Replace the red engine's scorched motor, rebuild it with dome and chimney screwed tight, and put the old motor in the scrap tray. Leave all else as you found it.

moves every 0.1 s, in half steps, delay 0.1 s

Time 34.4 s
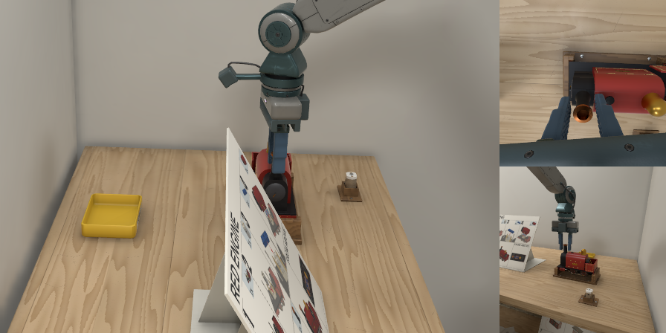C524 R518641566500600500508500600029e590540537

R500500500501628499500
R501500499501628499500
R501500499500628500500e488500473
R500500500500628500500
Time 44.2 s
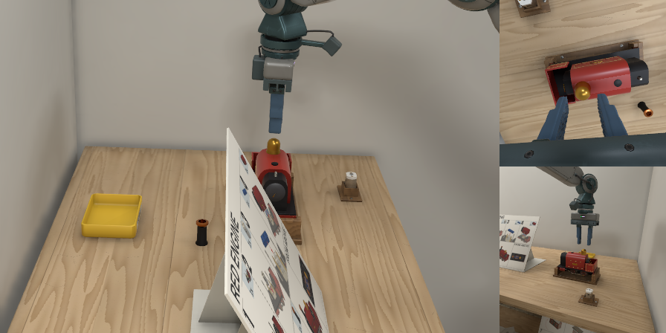C524 R518632588500600500492500400035e579548529

R500520500500528500500
R500540500500554500500
R500554500500546500500
R499548499
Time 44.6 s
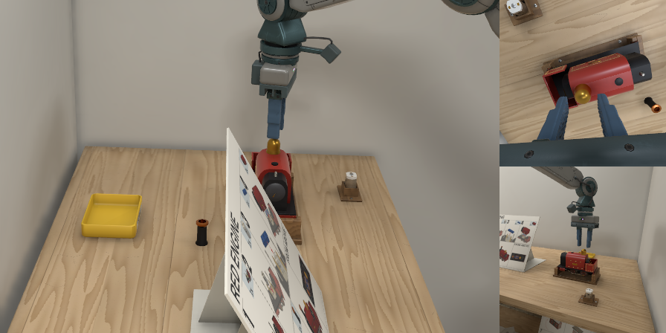C524 R518637588500600500470500405035e576551528

R500530500
R500512500500500500478
hold
hold
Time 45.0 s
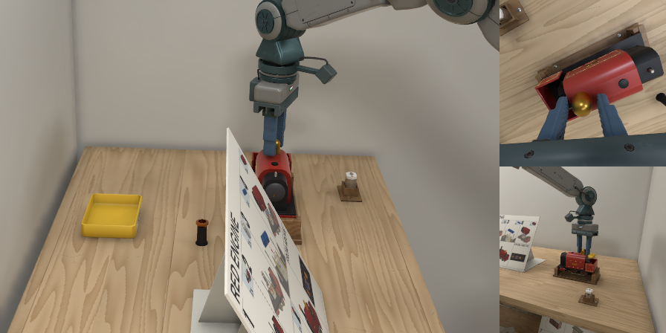C524 R518642588500600500466500406023e575553529

hold
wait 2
R500500500500450500500
R500500500500400500500
R500500500500372500500
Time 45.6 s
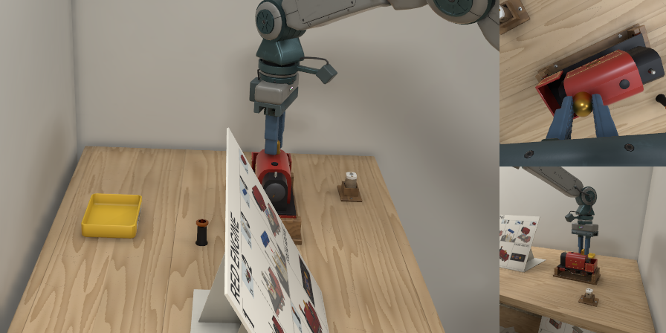C524 R518642588500600500487500401022e577552531

R500500500500372500500
R500500500500372500500
R500500500500372500500
R500500500500372500500
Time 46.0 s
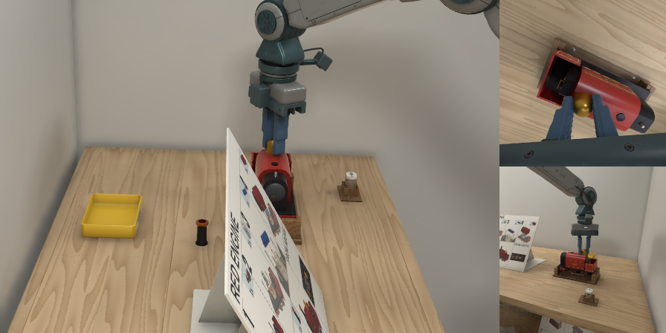C524 R518642588500600500569500428022e580550536

R500498500500372500500
R500498500499372499500e522494534
R501498501499370499500
R501498501499372499500
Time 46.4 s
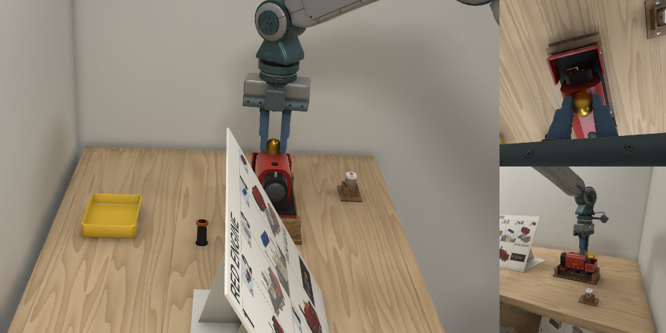C524 R518642588500600500600500509022e584549542

R501498501500372500500
R501498501500372500500
R501498501500372500500
R501498501500372500500
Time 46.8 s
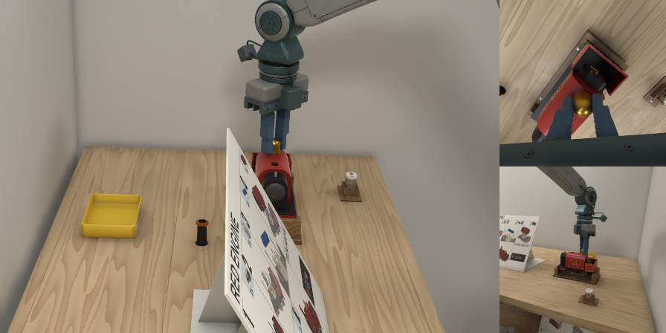C524 R518642588500600500555500583022e588549548

R500498500500372500500
R501498501500372500500
R501498501500372500500e519510534
R501498501500372500500
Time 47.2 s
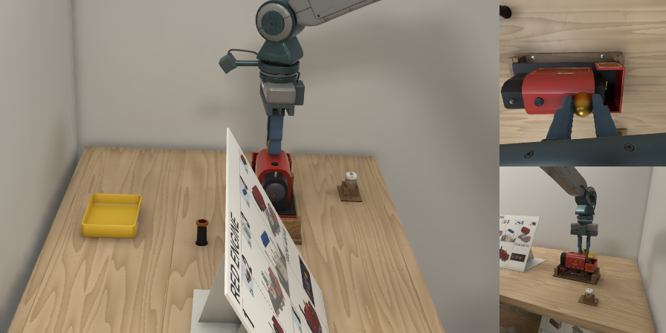C524 R518642588500600500469500595022e591550553

R501498501500372500500
R500498500500372500500
R500498500500372500500
R500498500500370500500
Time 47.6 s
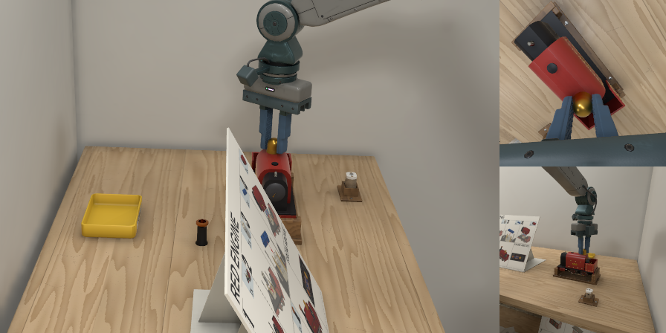C524 R518642588500600500407500536022e595552559

R501498501500370500500
R501498501500372500500
R501498501500380500500e515518530
R501498501500422500500
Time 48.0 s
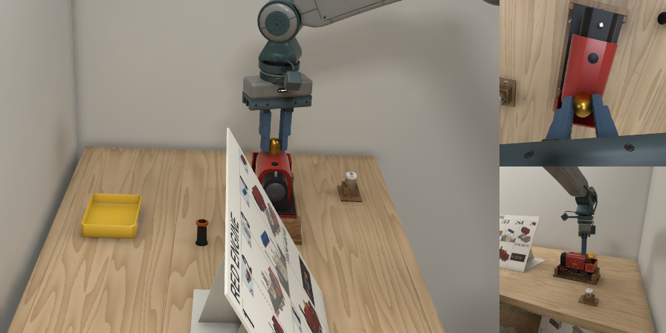C524 R518642588500600500414500449022e598555565

R501498501500468500510
hold
hold
hold
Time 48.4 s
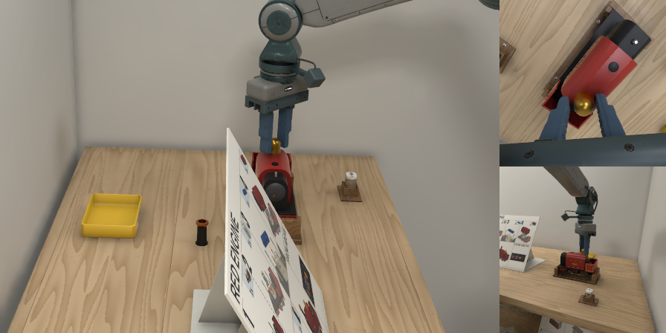C524 R518642588500600500429500430032e598556566

hold
hold
hold
R499500499500550500500
R499500499500598500500
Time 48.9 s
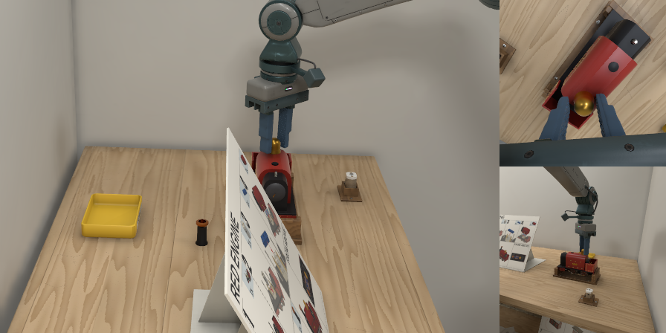C524 R518642588500600500421500438032e598555565

R499500499500626500500
R501500499500628500500
R500500500500628500500
R500500500500628500500
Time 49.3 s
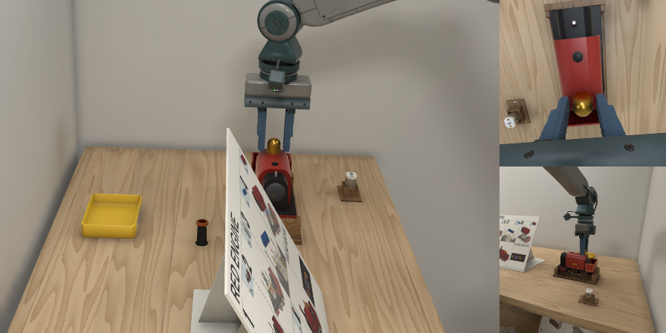C524 R518642588500600500402500522032e595552559

R500500500500628500500e486492477
R500498500500628500500
R501500499500628500500
R500500500500628500500
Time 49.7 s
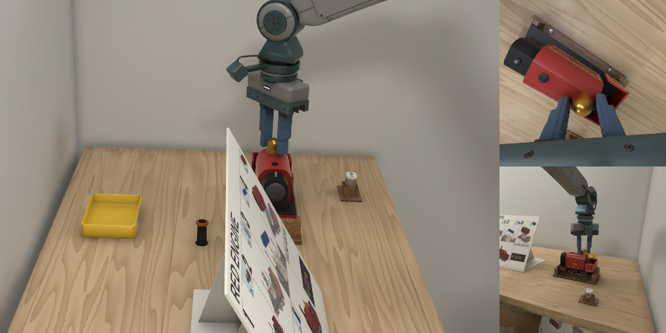C524 R518642588500600500456500590032e592550554

R500500500500628500500
R500498500500628500500
R501500499499626499500
R501500499499626499500
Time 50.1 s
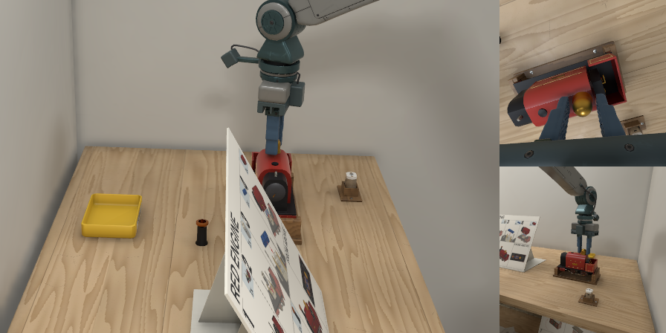C524 R518642588500600500542500591032e588549548

R500500500500628500500
R499500499500628500500e485498476
R500500500500628500500
R501500501500628500500
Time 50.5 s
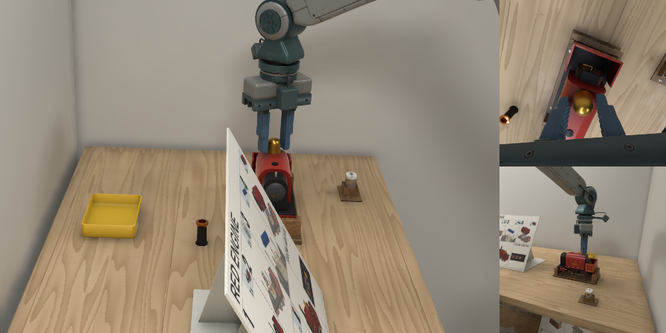C524 R518642588500600500597500524032e584549542

R500500500501628499500
R500500497500620500500
R500500500500578500500
R501500501500532500480
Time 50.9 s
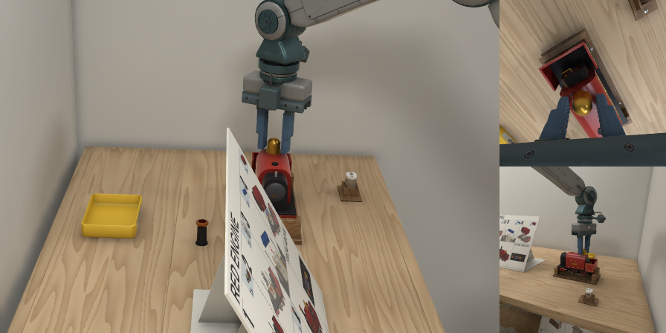C524 R518642588500600500586500449032e581549537

R500500500
hold
hold
R500500500500492500500
R500500500500450500500
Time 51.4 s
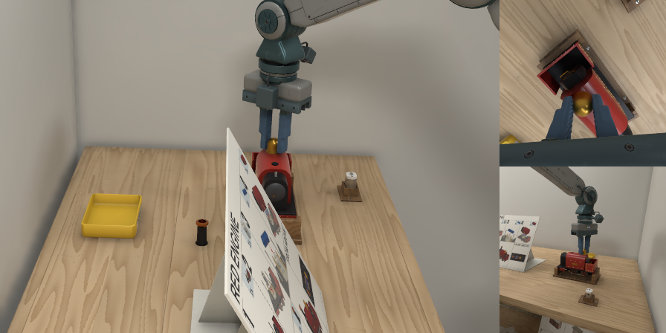C524 R518642588500600500585500448023e581549537

R500500500500404500500
R500500500500378500500
R500500500500372500500
R500500500500372500500e522498534
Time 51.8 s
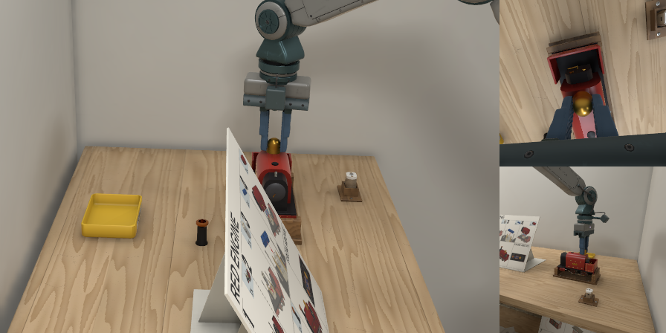C524 R518642588500600500599500510023e584549541

R500500500500372500500
R500500500500372500500
R500500500500372500500
R500500500499372499500
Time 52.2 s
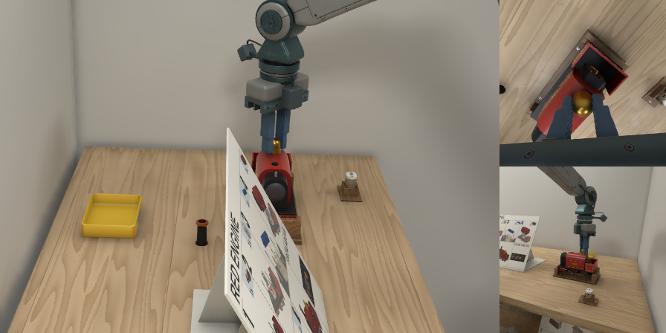C524 R518642588500600500554500584023e588549548

R500500500499372499500
R500500500500372500500
R500500500499372501500
R500500500499372501500
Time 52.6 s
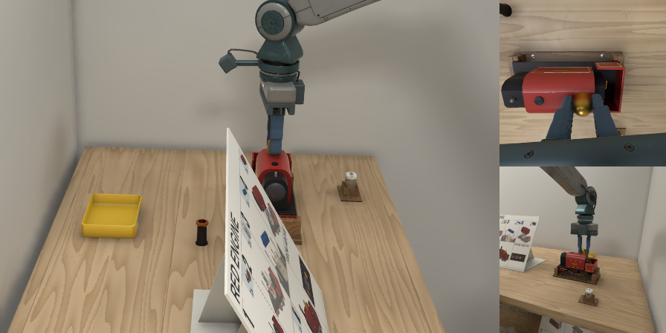C524 R518642588500600500468500595023e591550553

R500500500500372500500e519512534
R500500500500372500500
R500500500500374500500
R500500500499374499500
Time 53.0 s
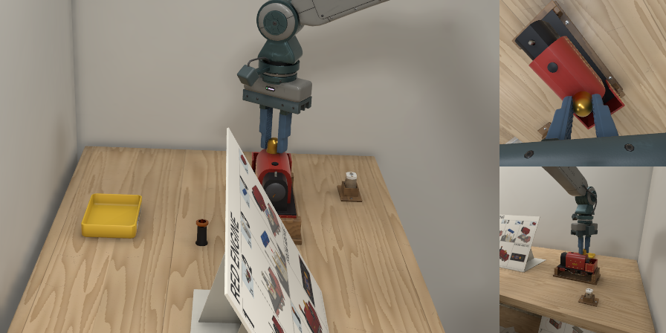C524 R518642588500600500406500535023e595552559

R500500500499372499500
R500500500500372500500
R500500500500380500500
R500498500500422500500
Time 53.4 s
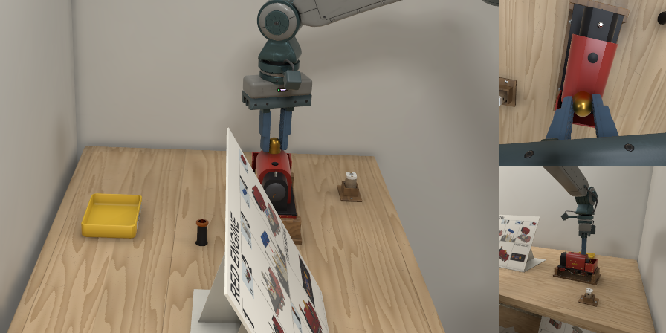C524 R518642588500600500414500449023e597555564

R500500500500468500510
R500500500500494500500
hold
hold
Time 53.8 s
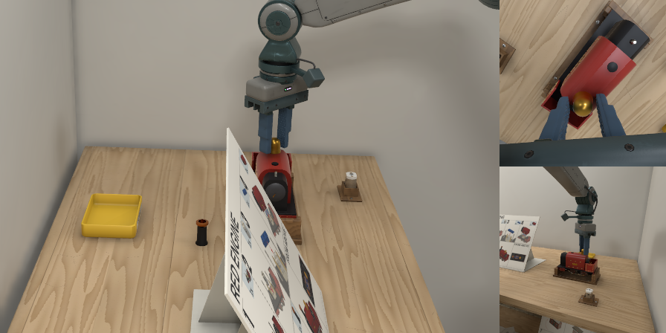C524 R518642588500600500429500430033e598556565

hold
hold
R500498500500550500500
R500498500500600500500e493490484
R500498497500626500500
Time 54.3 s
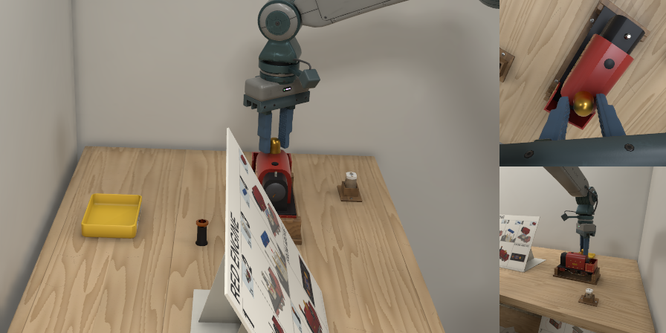C524 R518641588500600500410500456033e597554563

R501502499500628500500
R500500500500628500500
R500500500500628500500
R500500500500628500500
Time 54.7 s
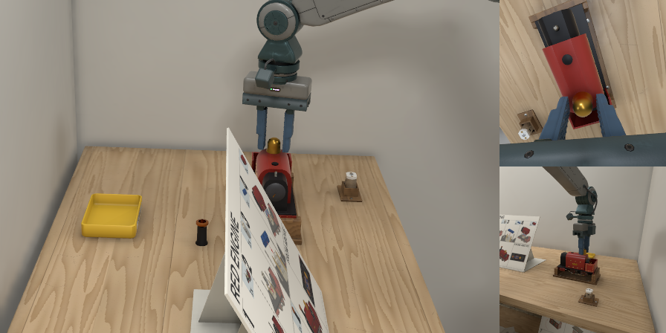C524 R518642588500600500410500543033e594552558

R500500500500628500500
R500498500500628500500
R500500500500626500500
R500500500500626500500
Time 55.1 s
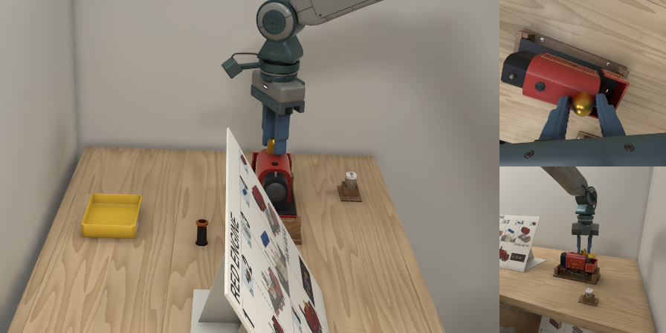C524 R518642588500600500477500597033e591550552

R501500499501628499500e485496476
R501500499500628500500
R500500500500628500500
R499500499500628500500
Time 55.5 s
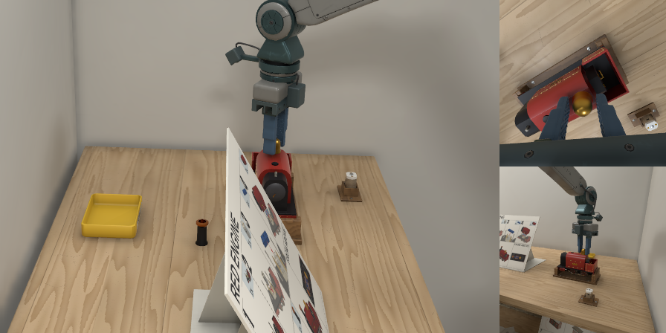C524 R518642588500600500561500579033e588549547

R499500499500628500500
R500500500500628500500
R500500500500628500500
R500500500500628500500
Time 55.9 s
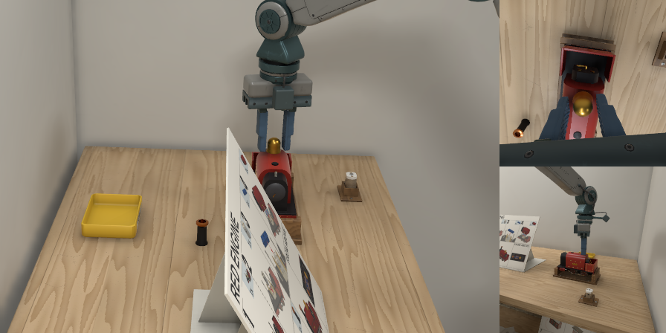C524 R518642588500600500600500502033e583549541

R500500500500618500500
R501500499500578500500
R500500500500532500480
hold
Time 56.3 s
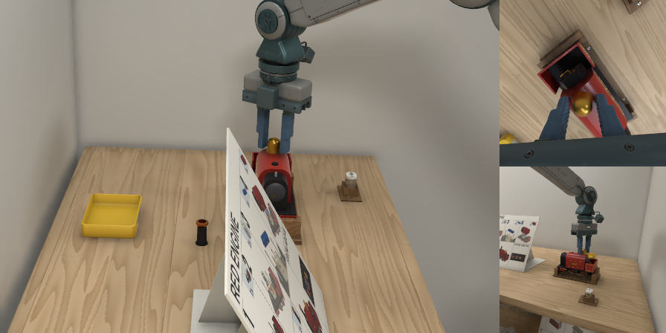C524 R518642588500600500585500447023e581550537

hold
hold
R501500501500492500500
R501500501500450500500
R501500501500404500500
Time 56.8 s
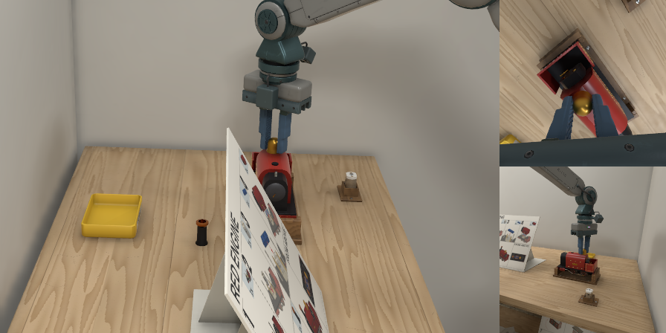C524 R518642588500600500587500451022e581549538

R501500501500378500500e521494533
R499498501500372500500
R499498501500372500500
R499498501500372500500
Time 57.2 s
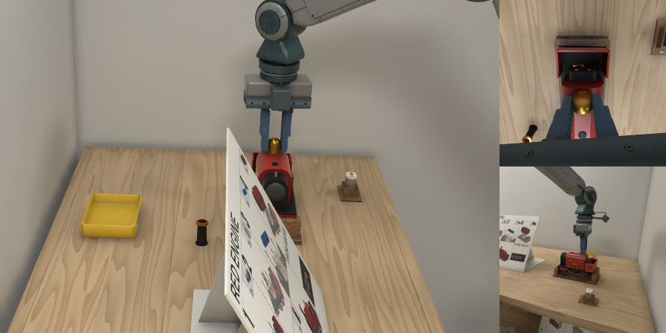C524 R518642588500600500595500532022e585549544

R499498501500372500500
R499498501500372500500
R499498501500372500500
R499498501499372501500
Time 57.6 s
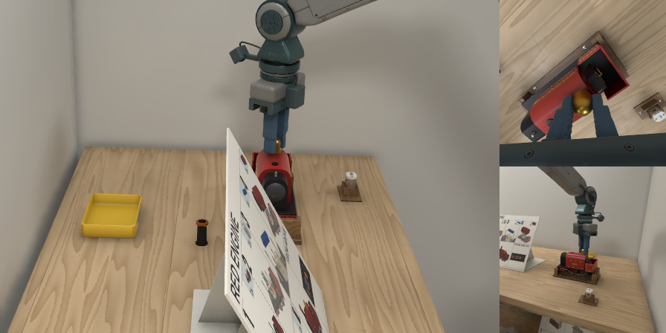C524 R518642588501600500534500594022e589549549

R497498500499372501500
R497498500500372500500e519510534
R497498500500372500500
R497498500499372501500
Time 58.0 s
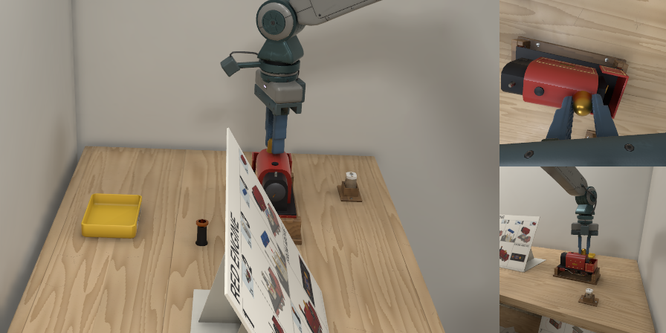C524 R518642588501600500448500586022e592551555

R499498499499372501500
R499498499499372501500
R500498500500372500500
R501498499500372500500
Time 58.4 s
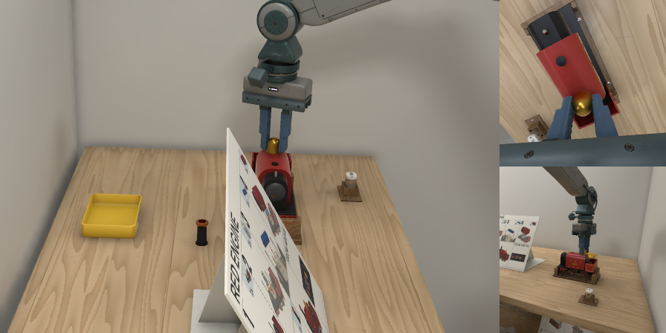C524 R518642588500600500401500513022e595553561

R501498499499372499500
R501498499499380499500
R501498499500422500500
R501498499500468500510
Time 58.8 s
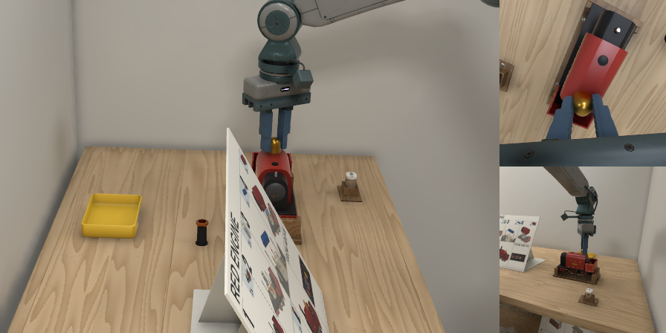C524 R518642588500600500424500435022e598555565

hold
hold
hold
hold
